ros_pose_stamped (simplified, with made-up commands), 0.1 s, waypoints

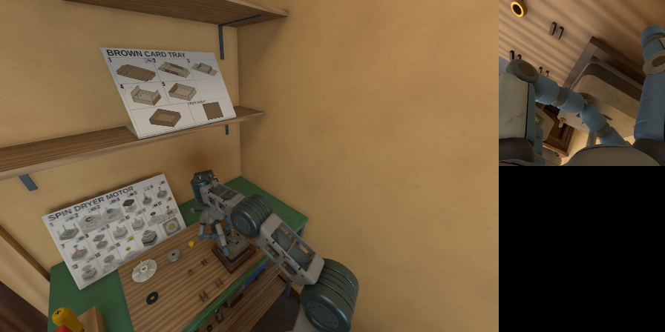R 513 62 100, -40 -4 -91, 8 -100 1, 2, tips 0 -10 127, 98 0 155, 0 11 128, -100 0 155. Base. Camera 24 129 729, 80 -33 -50, -38 -93 0
pose: {position: {x: 0.5132, y: 0.0624, z: 0.0999}, orientation: {x: 0.978, y: 0.037, z: -0.207, w: 0.011}}
gripper: {position: 0.0017}
thumb: {thumb_x: 0.0000, thumb_y: -0.0100, thumb_z: 0.1271}
index: {index_x: 0.0980, index_y: 0.0000, index_z: 0.1554}
middle: {middle_x: 0.0000, middle_y: 0.0107, middle_z: 0.1278}
ring: {ring_x: -0.1004, ring_y: 0.0000, ring_z: 0.1546}
base: {forward: 0.0000, left: 0.0000, turn_left: 0.000}

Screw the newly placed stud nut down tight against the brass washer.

pose: {position: {x: 0.5125, y: 0.0646, z: 0.0998}, orientation: {x: 0.968, y: -0.141, z: -0.204, w: -0.030}}
gripper: {position: 0.0000}
thumb: {thumb_x: 0.0000, thumb_y: -0.0049, thumb_z: 0.1226}
index: {index_x: 0.0975, index_y: 0.0000, index_z: 0.1557}
middle: {middle_x: 0.0000, middle_y: 0.0014, middle_z: 0.1186}
ring: {ring_x: -0.0979, ring_y: 0.0000, ring_z: 0.1553}
base: {forward: 0.0008, left: 0.0001, turn_left: 0.000}
